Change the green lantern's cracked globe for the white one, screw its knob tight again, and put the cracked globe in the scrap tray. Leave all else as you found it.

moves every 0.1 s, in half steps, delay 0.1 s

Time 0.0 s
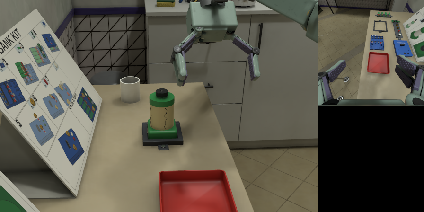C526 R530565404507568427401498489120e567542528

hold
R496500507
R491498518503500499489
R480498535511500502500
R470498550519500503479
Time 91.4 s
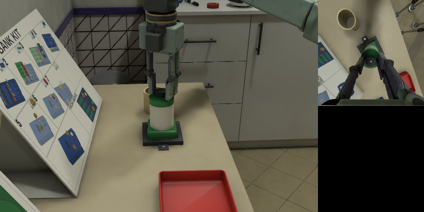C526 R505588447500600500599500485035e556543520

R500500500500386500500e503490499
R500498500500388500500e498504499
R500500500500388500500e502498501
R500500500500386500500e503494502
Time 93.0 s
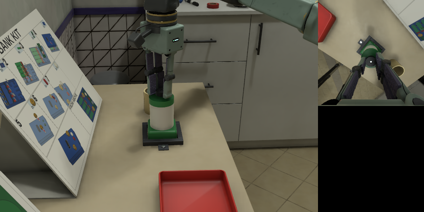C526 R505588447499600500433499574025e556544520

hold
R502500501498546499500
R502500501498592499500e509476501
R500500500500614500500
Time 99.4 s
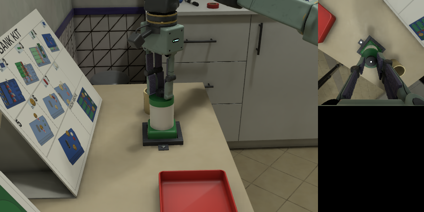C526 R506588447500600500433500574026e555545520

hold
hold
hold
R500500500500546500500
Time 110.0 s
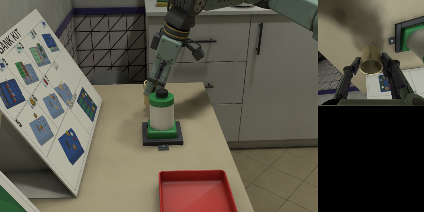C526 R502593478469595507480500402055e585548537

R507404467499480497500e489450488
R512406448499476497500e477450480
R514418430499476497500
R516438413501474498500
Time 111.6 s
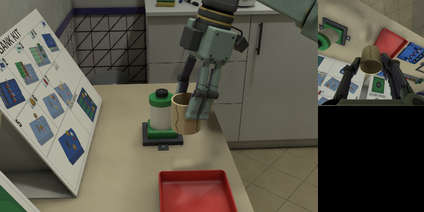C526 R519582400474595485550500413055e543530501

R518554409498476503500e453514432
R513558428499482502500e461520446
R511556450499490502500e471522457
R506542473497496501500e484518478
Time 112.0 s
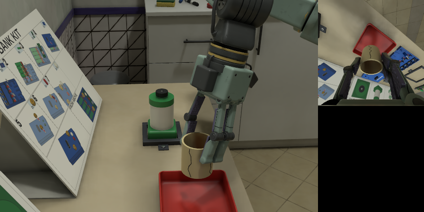C526 R522593386474595482559501419055e535533488

R502528489
R501514498
R500504500500500500500
hold
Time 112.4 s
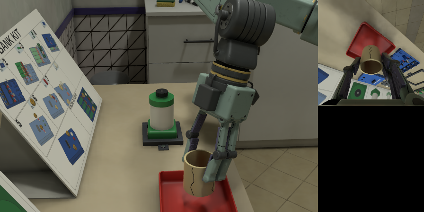C526 R522596386474595481559500419055e534535488

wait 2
R500508500
R500518500
R500532500
R500538500
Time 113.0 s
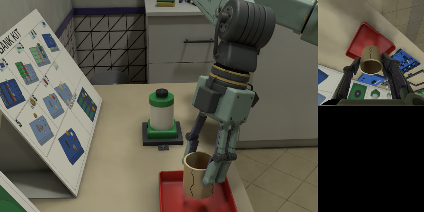C526 R522598386474595481559500419055e533537487

R500536500
R500526500
R500514500
R500508500
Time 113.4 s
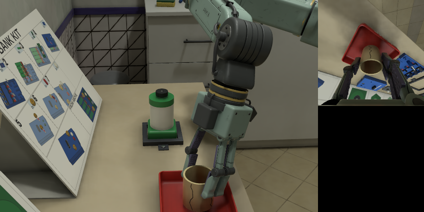C526 R522605385474595481559500419055e532540487

hold
R502502501
hold
hold
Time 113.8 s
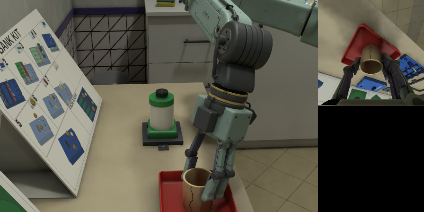C526 R522606386474595481559500419055e532540487

R500502500500500500513
hold
hold
hold
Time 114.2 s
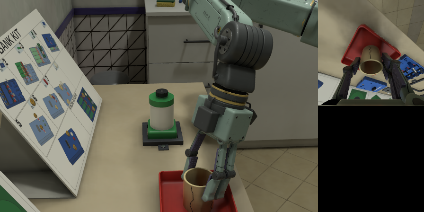C526 R522606386474595481559500419062e532540487

hold
hold
R498498499
R498488499e503488499
R500476500500500500508e505482503
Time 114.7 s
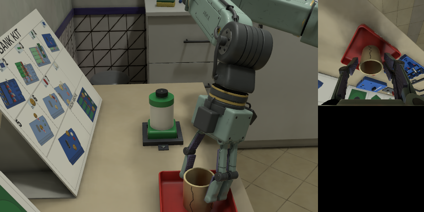C526 R522605385474595481559500419068e532539487

R504456505e509476504
R509438508500500500516e513470509
R524426518e520466517
R539428528500500500508e525466528
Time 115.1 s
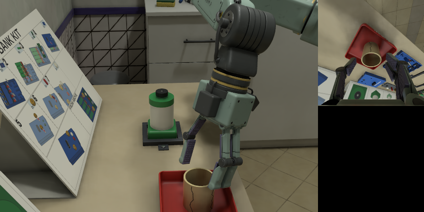C526 R523595387474595481559500419084e535533489

R543440533
R536456528500500500503
R526472519
R517484511501500498500
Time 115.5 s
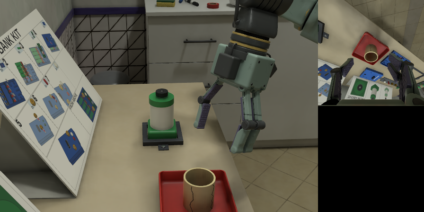C526 R532583393474595481559500419090e539529495

R508494505
hold
hold
hold
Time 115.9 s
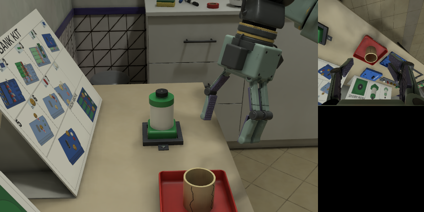C526 R533582394474595481559500419090e540529495

hold
hold
hold
hold
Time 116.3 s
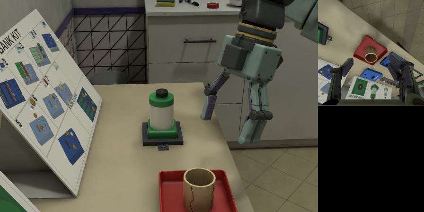C526 R533582394474595481559500419090e540529495

hold
hold
hold
hold
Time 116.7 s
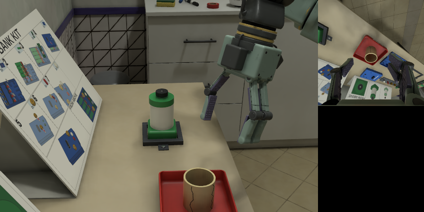C526 R533582394474595481559500419090e540529495

done
